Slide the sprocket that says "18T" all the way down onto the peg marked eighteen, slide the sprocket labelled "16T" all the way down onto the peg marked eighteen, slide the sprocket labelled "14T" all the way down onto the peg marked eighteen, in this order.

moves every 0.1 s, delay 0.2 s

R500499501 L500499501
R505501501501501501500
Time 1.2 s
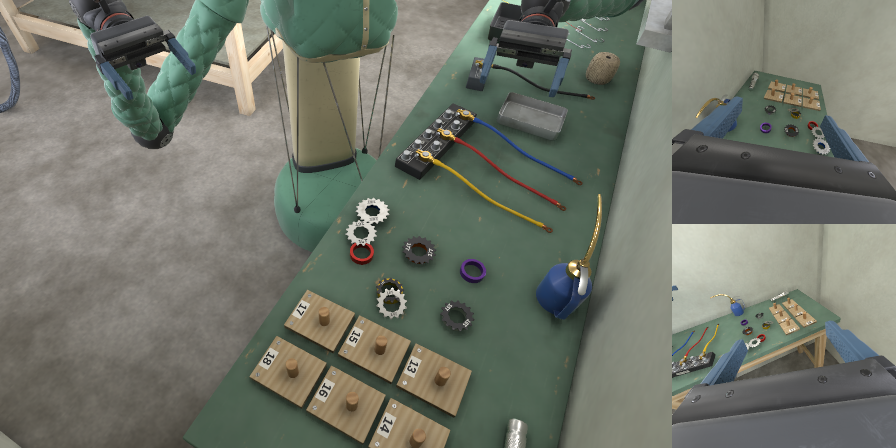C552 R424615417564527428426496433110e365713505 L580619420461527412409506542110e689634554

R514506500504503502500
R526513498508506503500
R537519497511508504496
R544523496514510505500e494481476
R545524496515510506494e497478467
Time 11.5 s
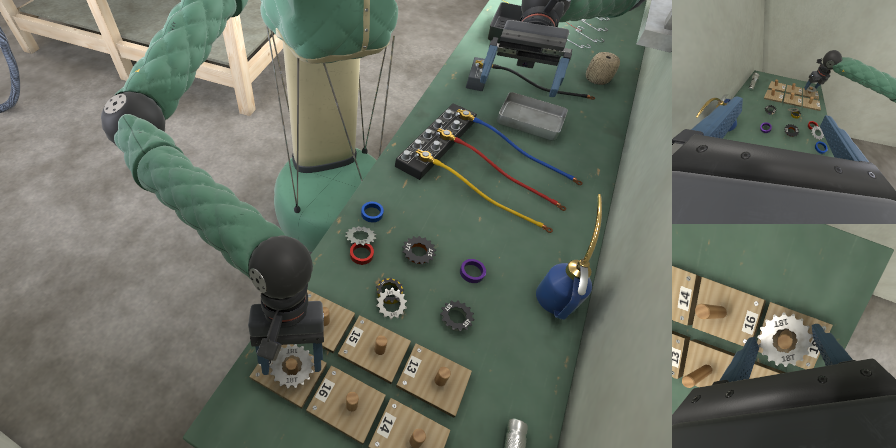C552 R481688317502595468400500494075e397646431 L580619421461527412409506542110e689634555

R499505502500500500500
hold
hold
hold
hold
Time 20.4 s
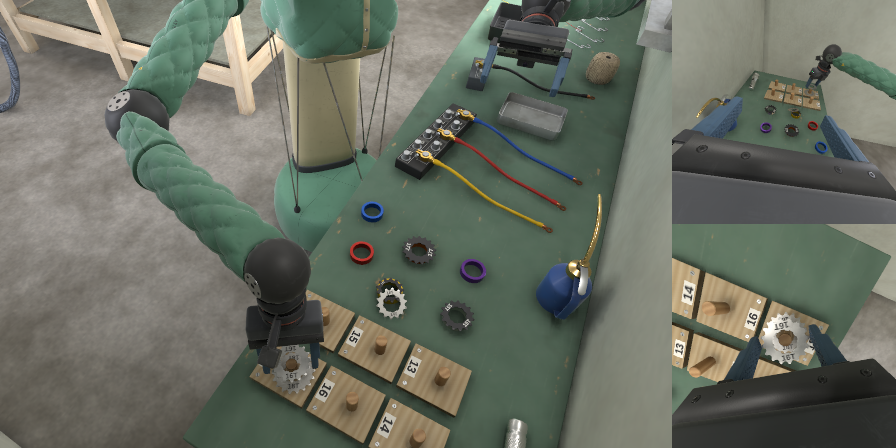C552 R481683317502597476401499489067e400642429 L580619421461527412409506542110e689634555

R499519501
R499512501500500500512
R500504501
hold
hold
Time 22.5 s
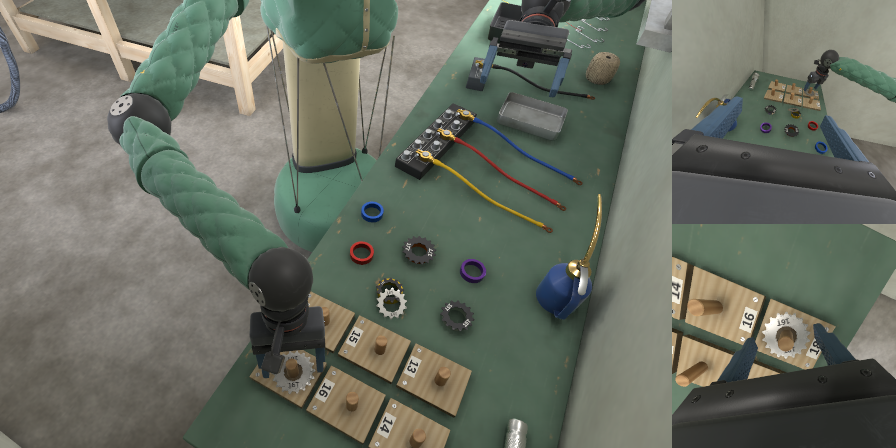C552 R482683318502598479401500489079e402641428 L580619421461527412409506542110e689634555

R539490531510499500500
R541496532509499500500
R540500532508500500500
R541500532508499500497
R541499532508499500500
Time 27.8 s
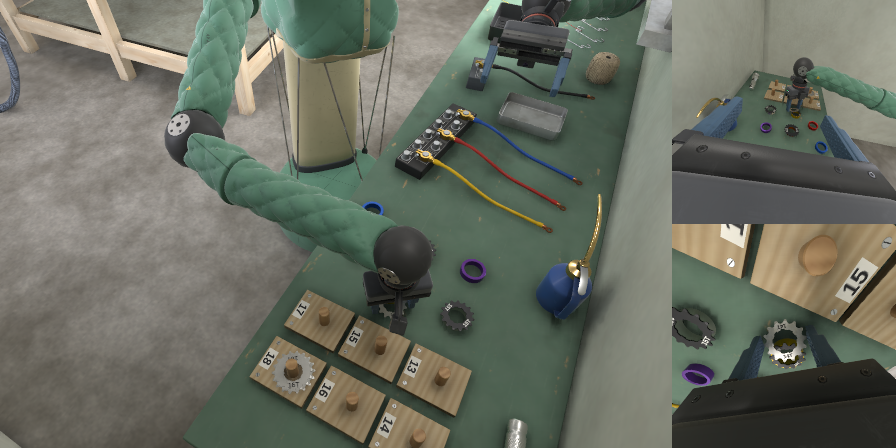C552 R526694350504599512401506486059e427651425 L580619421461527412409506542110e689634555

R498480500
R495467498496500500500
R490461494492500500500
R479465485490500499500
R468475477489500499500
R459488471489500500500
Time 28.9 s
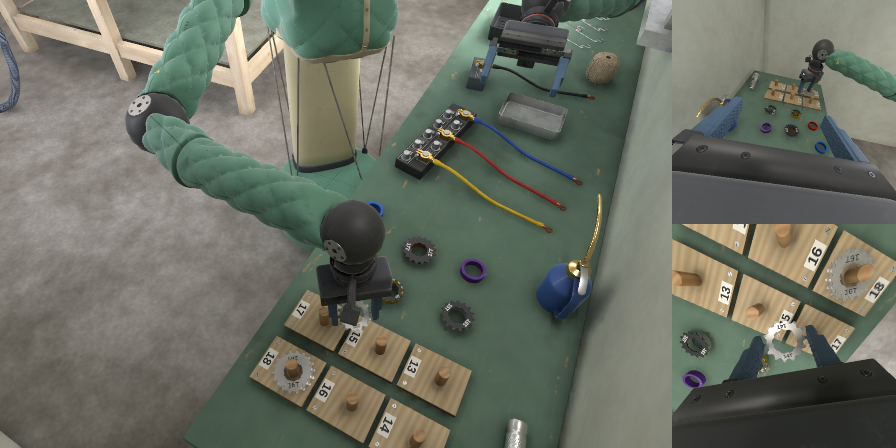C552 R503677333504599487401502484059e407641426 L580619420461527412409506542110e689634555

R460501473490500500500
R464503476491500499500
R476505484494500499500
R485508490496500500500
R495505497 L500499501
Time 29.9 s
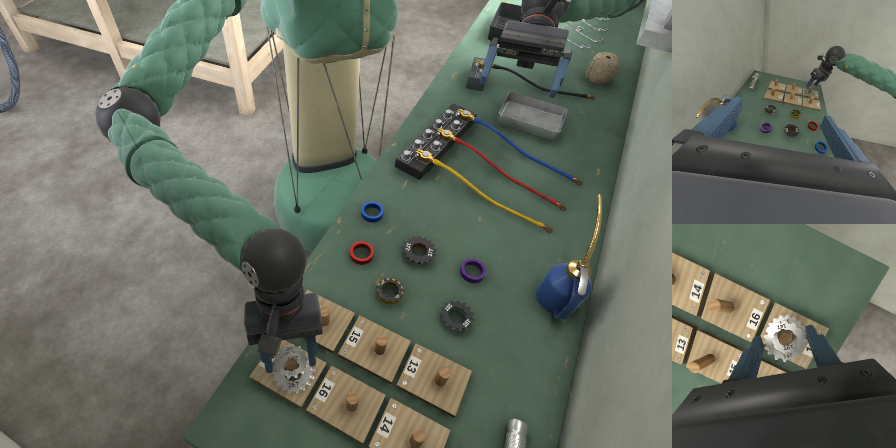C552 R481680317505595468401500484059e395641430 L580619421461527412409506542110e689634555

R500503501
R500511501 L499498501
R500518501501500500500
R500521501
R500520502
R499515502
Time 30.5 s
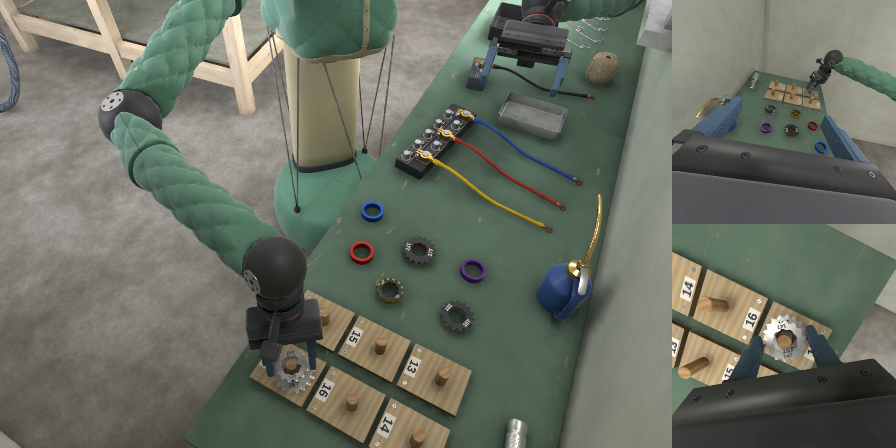C552 R481687317505595470401500484059e396644431 L580619421461527412409506542110e689634555

R499507501500500500512
hold
hold
hold
hold
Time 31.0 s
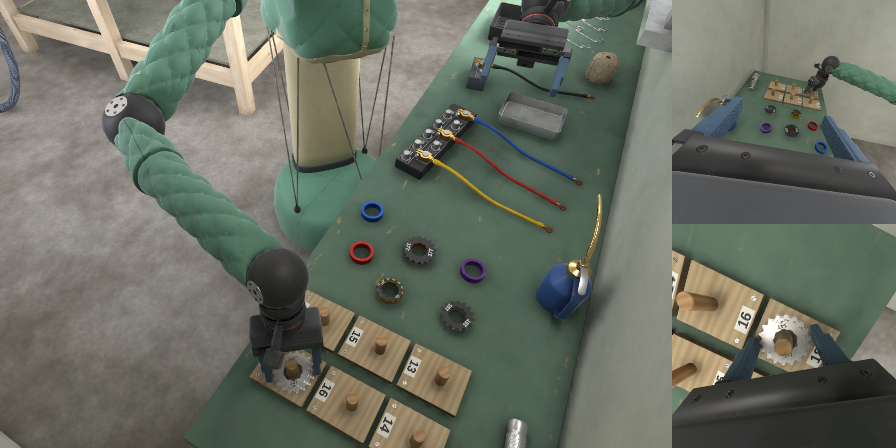C552 R481692317505595470401500484071e396646431 L580619420461527412409506542110e689634555

hold
R499489501
R499479501499500500511
R499465502
R499457506500500500525
R498451514
R496454523500500500510
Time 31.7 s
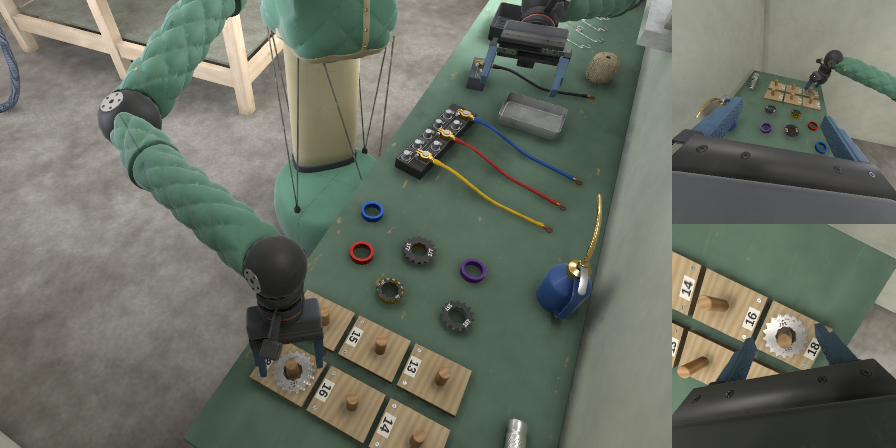C552 R481680318505595469401500484096e395641430 L580619420461527412409506542110e689634555

R493463532
R493474534501500500504
R494483528
R497489519
R498495510
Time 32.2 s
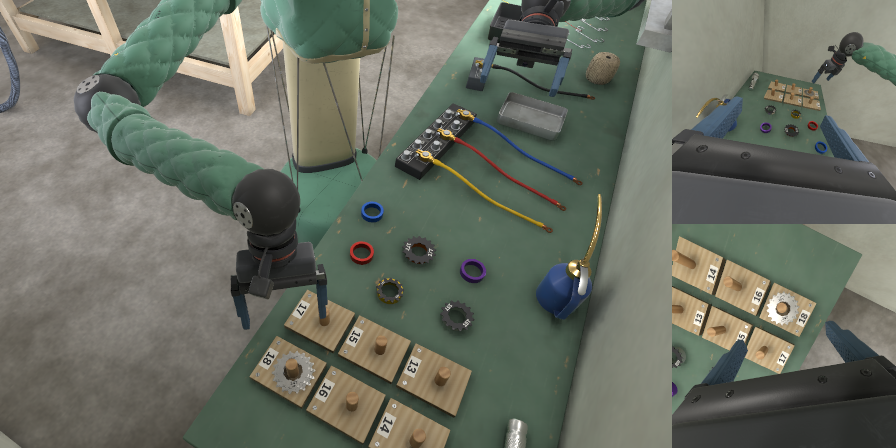C552 R478663332505595469401500484110e385636434 L580619421461527412409506542110e689634555

R499498504500500500500 L500499501
hold
hold
hold
hold
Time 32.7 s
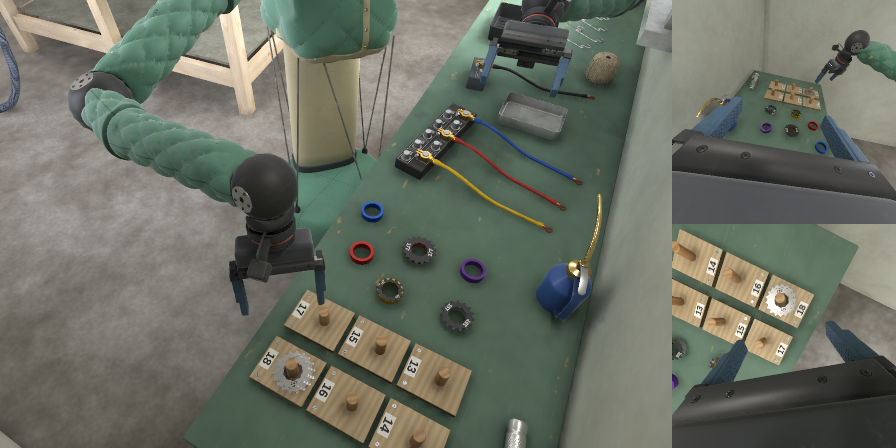C552 R478662334505595469401500484110e383636435 L580619421461527412409506542110e689634555

hold
L499499501
hold
hold
hold
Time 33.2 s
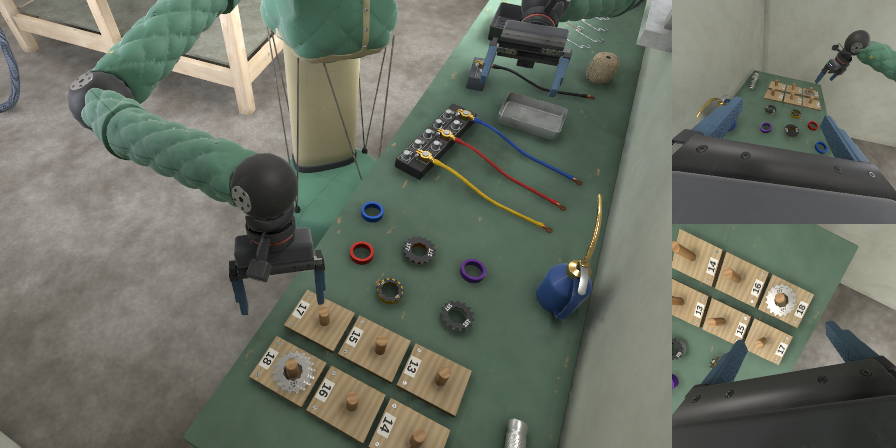C552 R478662334505595469401500484110e383636435 L580619421461527412409506542110e689634555

hold
hold
hold
hold
hold
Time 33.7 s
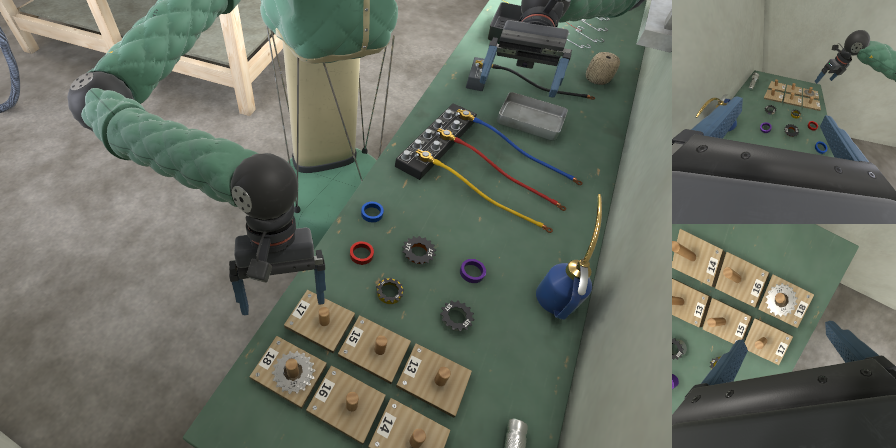C552 R478662334505595469401500484110e383636435 L580619421461527412409506542110e689634555

done
